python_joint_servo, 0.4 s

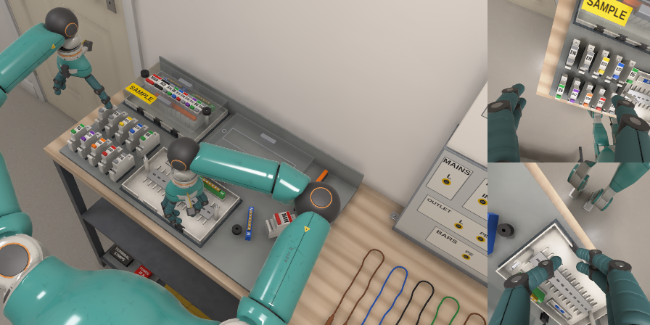R joints 127 42 -73 108 107 -91 -34, 394 21 93, -5 1 -100, -64 77 4, 21, tips 0 -19 145, 12 19 147, -12 19 146. L joints 133 81 -87 70 -75 103 -72, 576 400 187, 0 0 -100, 0 -100 0, 126, tips 0 75 145, 12 -74 147, -12 -74 147. Torso joints 353. Base. Camera -137 -274 1126, 57 17 -80, 35 -93 6
right.servo_j([2.223, 0.731, -1.271, 1.894, 1.861, -1.585, -0.596])
right.gripper.move(0.021)
right.move_thumb(0.000, -0.019, 0.145)
right.move_index(0.012, 0.019, 0.147)
right.move_middle(-0.012, 0.019, 0.146)
left.servo_j([2.314, 1.416, -1.515, 1.216, -1.303, 1.804, -1.257])
left.gripper.move(0.126)
left.move_thumb(0.000, 0.075, 0.145)
left.move_index(0.012, -0.074, 0.147)
left.move_middle(-0.012, -0.074, 0.147)
torso.move(0.353)
base.move(0.000, 0.000, 0.000)

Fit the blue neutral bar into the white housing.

right.servo_j([2.319, 0.796, -1.341, 1.886, 1.934, -1.580, -0.028])
right.gripper.move(0.022)
right.move_thumb(0.000, -0.020, 0.145)
left.servo_j([2.319, 1.416, -1.513, 1.214, -1.304, 1.809, -1.257])
torso.move(0.352)
